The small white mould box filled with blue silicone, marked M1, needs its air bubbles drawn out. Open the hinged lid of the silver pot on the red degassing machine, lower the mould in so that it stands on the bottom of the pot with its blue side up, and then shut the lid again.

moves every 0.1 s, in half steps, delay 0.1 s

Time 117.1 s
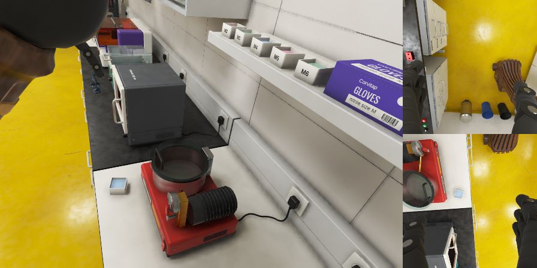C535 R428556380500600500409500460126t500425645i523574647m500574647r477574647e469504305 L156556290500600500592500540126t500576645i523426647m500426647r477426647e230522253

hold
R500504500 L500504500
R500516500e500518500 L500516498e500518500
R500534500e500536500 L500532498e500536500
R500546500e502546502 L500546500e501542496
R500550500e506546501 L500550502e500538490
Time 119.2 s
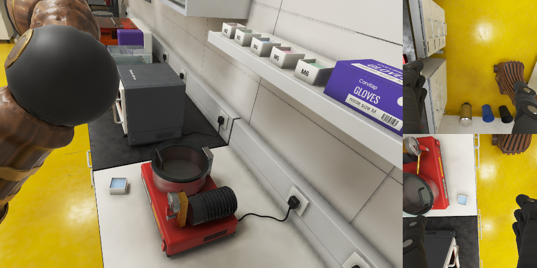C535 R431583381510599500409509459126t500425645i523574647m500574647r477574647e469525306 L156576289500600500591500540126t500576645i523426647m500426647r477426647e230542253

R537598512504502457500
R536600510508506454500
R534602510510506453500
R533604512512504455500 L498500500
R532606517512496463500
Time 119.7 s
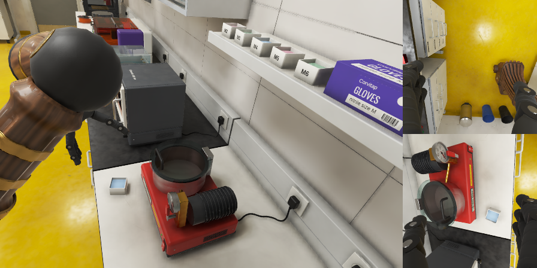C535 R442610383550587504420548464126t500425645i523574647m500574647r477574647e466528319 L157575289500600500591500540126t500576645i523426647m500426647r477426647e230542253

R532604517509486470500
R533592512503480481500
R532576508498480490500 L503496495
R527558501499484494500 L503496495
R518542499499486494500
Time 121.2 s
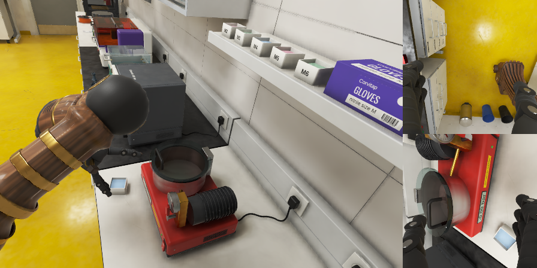C535 R452639388566573518440565453126t500425645i523574647m500574647r477574647e472548336 L156575290500600500592500540126t500576645i523426647m500426647r477426647e230542253

hold
R502504502
R510520510497498492500
R520538521492494481500
R530552533491494473500
R538560540490494469500
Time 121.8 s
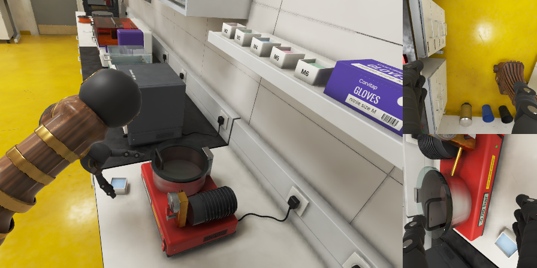C535 R454643390570569518446568450126t500425645i523574647m500574647r477574647e465547341 L156575290500600500591500540126t500576645i523426647m500426647r477426647e230542253

R548556540491494473500 L500500500
R559544536494496481500 L502500502
R558528526496498491500
R548514516
R537506512
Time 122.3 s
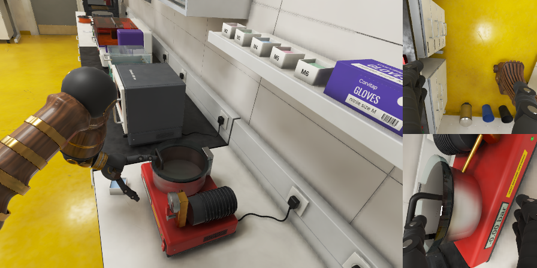C535 R468656400583554516463574443126t500425645i523574647m500574647r477574647e454555354 L156576290500600500592500540126t500576645i523426647m500426647r477426647e230542253

R528500509502500502500
R514480510501502506500
R508456511500504512500t500495498
R510432510500504520500t500491496
R512416510498506525500t500489495
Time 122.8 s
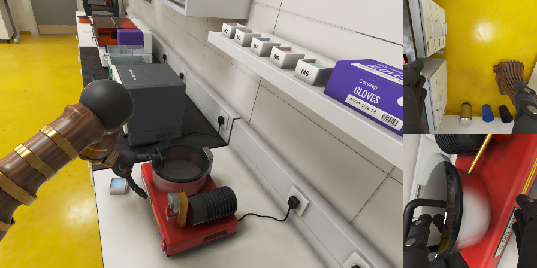C535 R473654403580558515459571443124t500432648i523574647m500574647r477574647e464557349 L156576290500600500591500540126t500576645i523426647m500426647r477426647e230542253

R520406509499508527500t500487494
R526402511497508529500t500487494
R530402517498510531500t500488494 L499498496
R535404524497510529500t500488494 L498498498
R535414526497508527500t500488494
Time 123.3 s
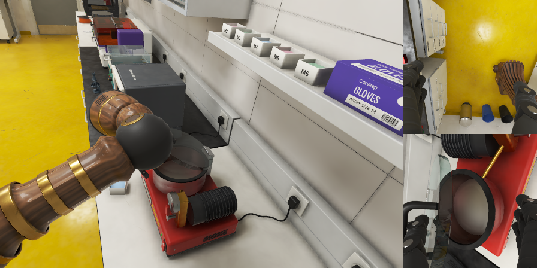C535 R479632406563577508439555443126t500427646i523574647m500574647r477574647e483563330 L157575290500600500592500540126t500576645i523426647m500426647r477426647e230542253

R528430521499506518500
R514446512500504510500t500488494
R490452500502502502500t500488494
R470454491503502495500 L501500496
R456452482505500493500
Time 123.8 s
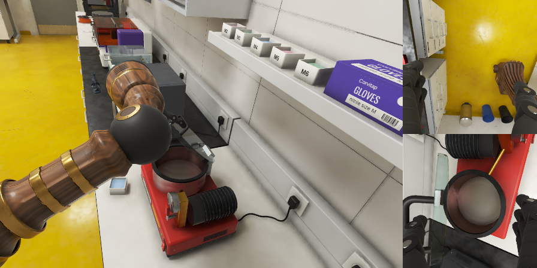C535 R482617411550587502429543444126t500425645i523574647m500574647r477574647e482556328 L156576290500600500591500540126t500576645i523426647m500426647r477426647e230542253

R451458478504500491500
R456488480504500489500t500502501 L500500502
R461520485504500487500t500507504
R465544486506500487500t500508504 L501500504
R475554488506500487500
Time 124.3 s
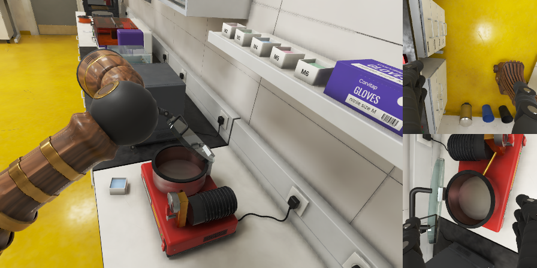C535 R471611406558581506433551446126t500418642i523574647m500574647r477574647e477547328 L156576289500600500592500540126t500576645i523426647m500426647r477426647e230542252

R499554494504500487500
R522544500504498489500
R532532510504498491500 L501498494
R540510519503498493500
R543482523499498496500
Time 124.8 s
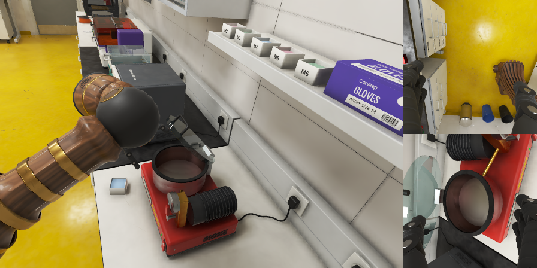C535 R473624405567574510440561448126t500423644i523574647m500574647r477574647e477552332 L156576290500600500592500540126t500576645i523426647m500426647r477426647e230542253

R551454525496498499500
R567434530494498501500t500492497 L501498496
R581430534491496504500t500488496
R590434538489494504500t500486495 L504496501
R593444544489494504500t500485494
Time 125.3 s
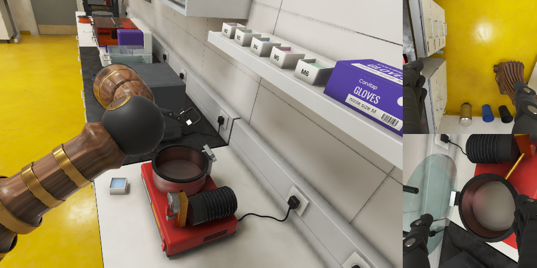C535 R487613412566574507441558444123t500433648i523574647m500574647r477574647e480554330 L156576289500600500591500540126t500576645i523426647m500426647r477426647e230542252

R592456546491494504500t500484493
R585466541492492503500t500484492
R569476532494492503500t500485493 L502498500
R549486522t500488493
R524492510500498500500
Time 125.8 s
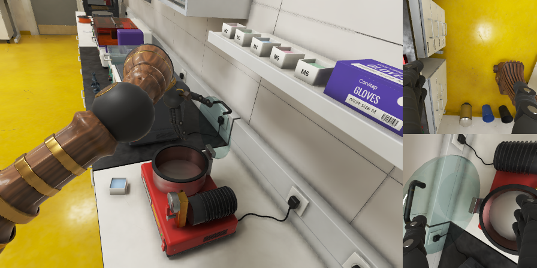C535 R509603422563578504442550435126t500423645i523574647m500574647r477574647e474550334 L156576290500600500592500540126t500576645i523426647m500426647r477426647e230542253

R509496504t500494496
Rt500495497
Rt500496498
R493502497500502502500t500509502i500494500m500494500r500494500
R472508491501504506500t500517503i500488500m500488500r500488500
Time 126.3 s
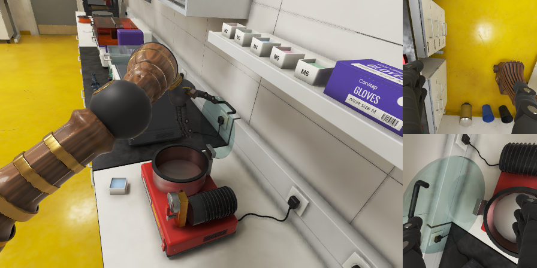C535 R511603424563578505443550434126t500419642i523574647m500574647r477574647e473550336 L156576290500600500592500540126t500576645i523426647m500426647r477426647e230542253

R446516483502506510500t500518503i500489500m500489500r500489500
R425526479504510513500t500513501i500490499m500490499r500490499
R415536479505514517500t500508500i500489499m500489499r500489499
R414544483506516519500t500506500i500490500m500490500r500490500
R417552489506516521500t500506500i500495500m500495500r500495500
